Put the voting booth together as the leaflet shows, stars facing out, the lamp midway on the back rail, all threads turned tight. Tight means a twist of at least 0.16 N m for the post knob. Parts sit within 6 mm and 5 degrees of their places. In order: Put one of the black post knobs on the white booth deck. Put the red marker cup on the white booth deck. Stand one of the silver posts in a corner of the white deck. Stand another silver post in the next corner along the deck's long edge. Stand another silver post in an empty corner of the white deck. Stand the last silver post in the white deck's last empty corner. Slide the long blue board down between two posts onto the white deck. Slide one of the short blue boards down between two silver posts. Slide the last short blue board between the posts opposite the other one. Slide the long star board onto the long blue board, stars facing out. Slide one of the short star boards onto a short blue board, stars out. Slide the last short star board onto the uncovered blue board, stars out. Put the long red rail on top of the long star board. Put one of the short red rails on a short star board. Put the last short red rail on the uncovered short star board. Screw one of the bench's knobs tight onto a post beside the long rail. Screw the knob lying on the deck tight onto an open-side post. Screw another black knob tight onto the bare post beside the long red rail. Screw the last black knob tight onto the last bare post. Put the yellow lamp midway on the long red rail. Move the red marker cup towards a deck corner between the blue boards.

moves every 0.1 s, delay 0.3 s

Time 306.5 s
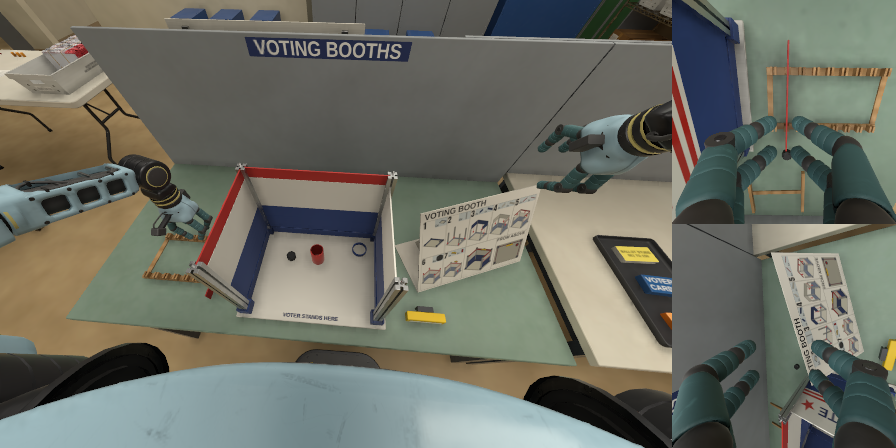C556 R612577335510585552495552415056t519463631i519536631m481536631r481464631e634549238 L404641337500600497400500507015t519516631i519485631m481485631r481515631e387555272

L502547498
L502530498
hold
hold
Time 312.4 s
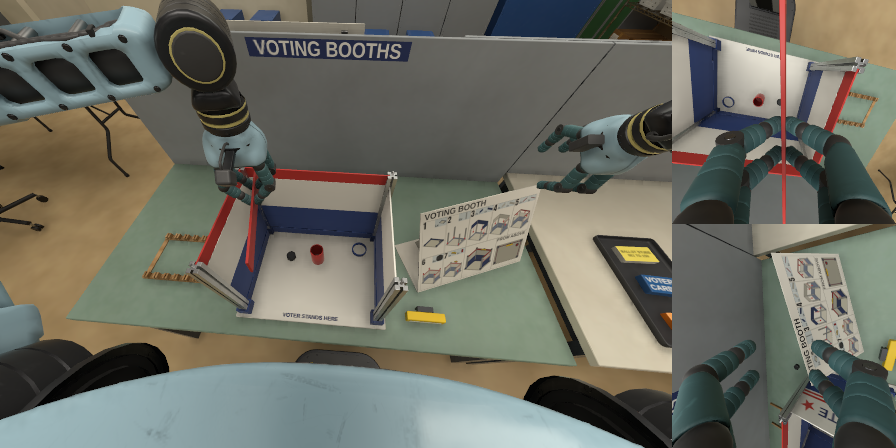C556 R612577335511585552495552415056t519463631i519536631m481536631r481464631e634549238 L472578319494600502401495487000t519506630i519493631m481493631r481507630e402529287

L584510471502494497500e575487520
L577517473502494497500t500475484r500464471e572493515
L568523476502494497500
L550527481502494497500
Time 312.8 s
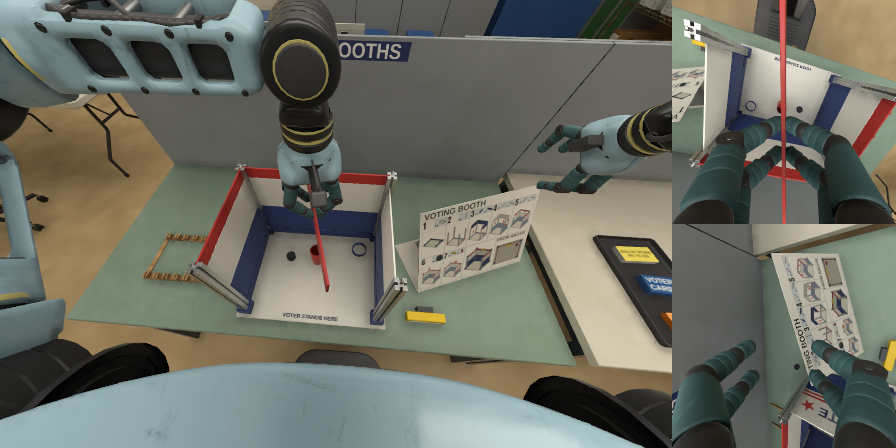C556 R612577335510585552495552415056t519463631i519536631m481536631r481464631e634549238 L499578310495600504402496480000t519506630i519493631m481493631r481507630e422521297

L533527487502495497500
L517520492
hold
L502504497
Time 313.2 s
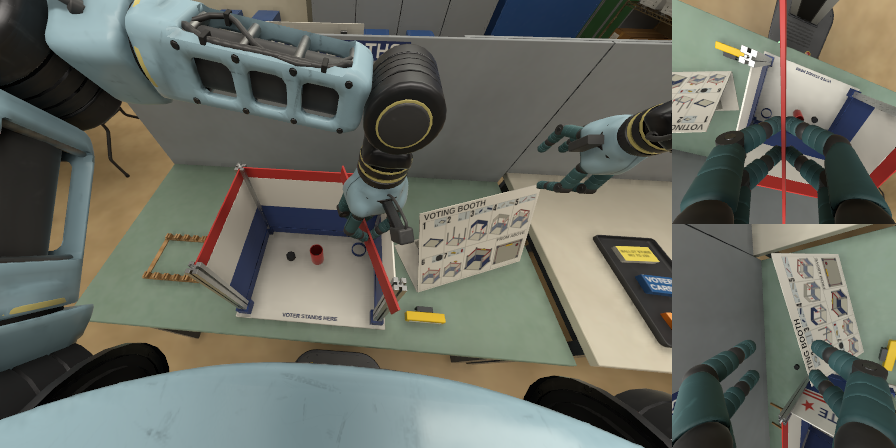C556 R611577335510585552495552415056t519463631i519536631m481536631r481464631e633549238 L519585304496600506404498473000t519506630i519493631m481493631r481507630e444519301

hold
hold
hold
L499500499 B503501496
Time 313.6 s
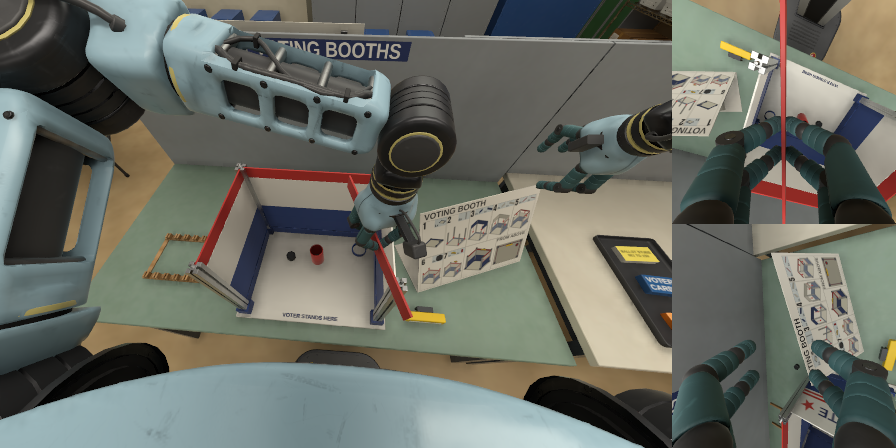C556 R611577335510585552495552415056t519463631i519536631m481536631r481464631e633549238 L523589303498600507404500471000t519506630i519493631m481493631r481507630e449521302

B510505484
B521511467
B531516451
B539520440
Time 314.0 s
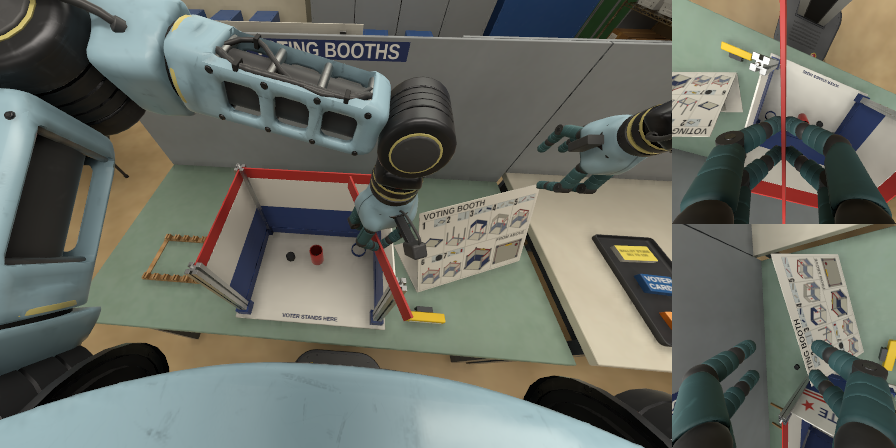C556 R611577336510585552495553415056t519463631i519536631m481536631r481464631e633549239 L523589303498600507404500471000t519506630i519493631m481493631r481507630e448521302

B544522433
B545522430
B543520434
B537517443
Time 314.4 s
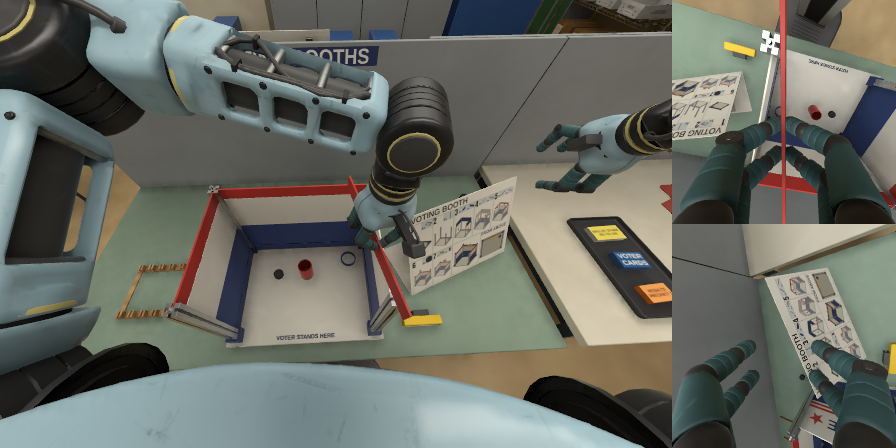C556 R611577336510585552495553415056t519463631i519536631m481536631r481464631e634549240 L523589303498600507404500471000t519506630i519493631m481493631r481507630e448521299

B528514456
B517509472
hold
hold
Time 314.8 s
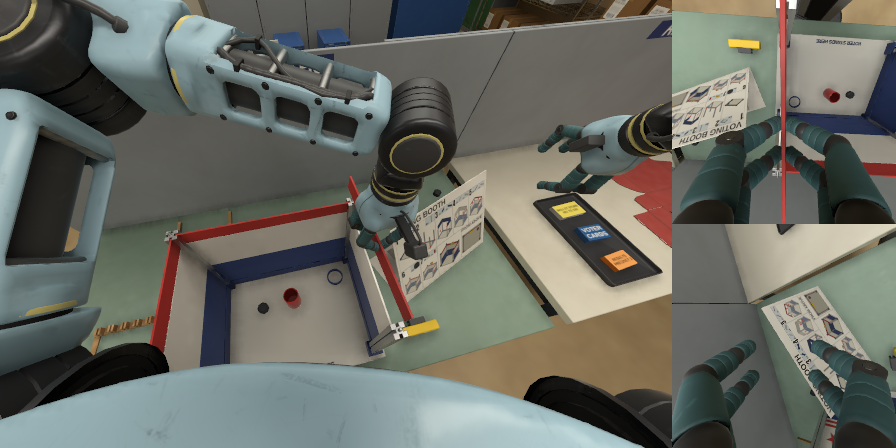C557 R612577335510585552495552415056t519463631i519536631m481536631r481464631e634549237 L523589302498600507404500471000t519506630i519493631m481493631r481507630e449521301

hold
hold
hold
hold
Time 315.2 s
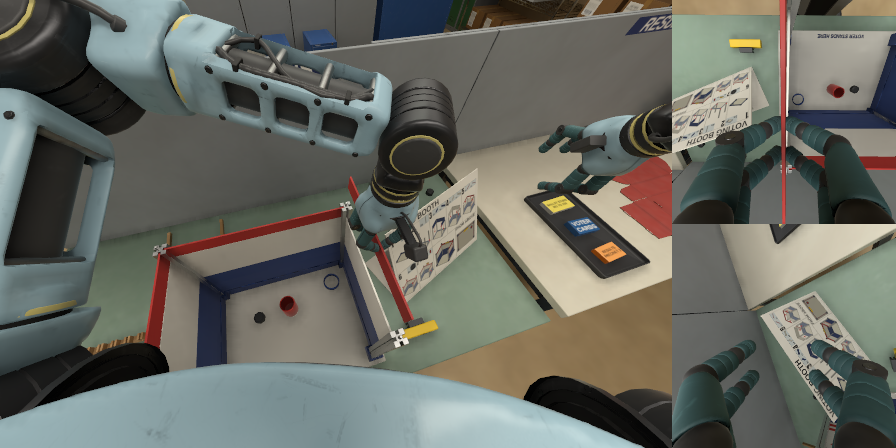C557 R612577335510585552495553415056t519463631i519536631m481536631r481464631e634549237 L523589302498600507404500471000t519506630i519493631m481493631r481507630e449521301

hold
hold
hold
hold
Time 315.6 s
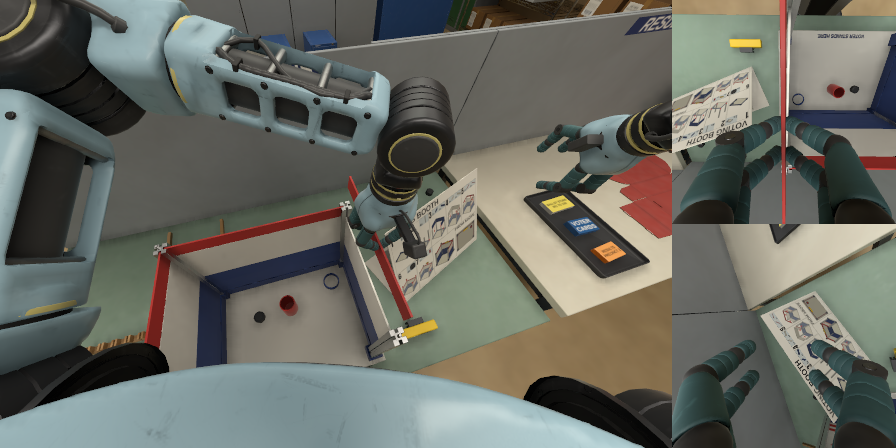C557 R611577335510585552495552415056t519463631i519536631m481536631r481464631e633549238 L523589303498600507404500471000t519506630i519493631m481493631r481507630e449521302

hold
Lt500476485i500539468m500538469
hold
hold
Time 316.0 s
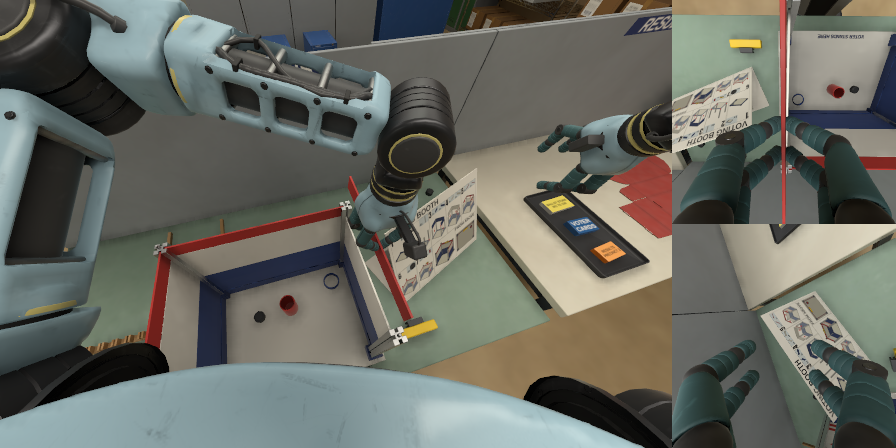C556 R611577335510585552495553415056t519463631i519536631m481536631r481464631e633549238 L523589302498600507404500471000t519506630i519493631m481493631r481507630e449521302

L498504498
L497511499
L497516500
L496517500
L497512500
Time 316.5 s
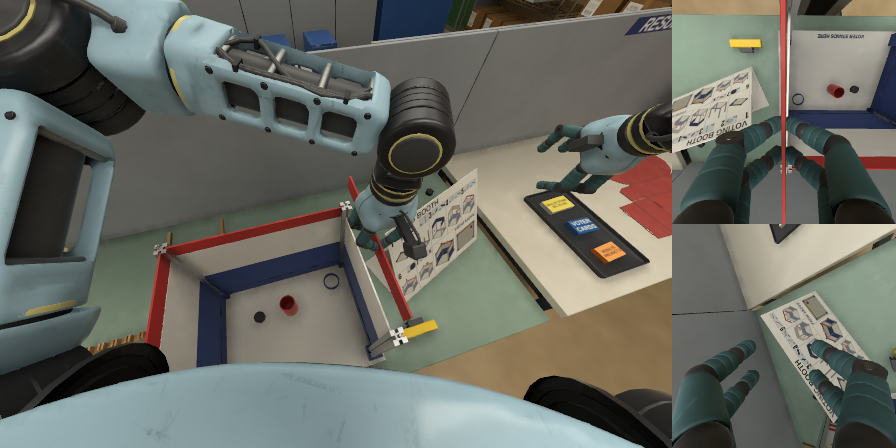C556 R611577335510585552495552415056t519463631i519536631m481536631r481464631e633549238 L523589302498600507404500471000t519506630i519493631m481494631r481507630e449521302

hold
hold
hold
hold
